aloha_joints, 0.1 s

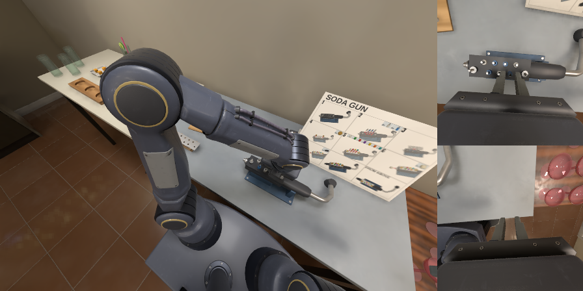R joints -11 -15 -33 108 -27 78 -17, 266 -421 182, 0 0 -100, -1 -100 0, 20. L joints -52 21 -4 116 -32 51 67, 347 -6 123, 29 0 -96, 0 -100 0, 21. Torso joints 496. Base. Head 33 54. Camera 33 38 620, 49 31 -81, 54 -84 0
[-0.914, 0.366, -0.074, 2.023, -0.561, 0.890, 1.177, 0.19, -0.199, -0.267, -0.574, 1.885, -0.480, 1.369, -0.291, 0.18, 0.496, 0.000, 0.000, 0.000, 0.567, 0.948]

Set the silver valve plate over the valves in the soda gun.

[-0.917, 0.350, -0.068, 2.010, -0.550, 0.919, 1.165, 0.19, -0.199, -0.267, -0.574, 1.885, -0.480, 1.369, -0.291, 0.18, 0.496, 0.000, 0.000, 0.000, 0.567, 0.948]
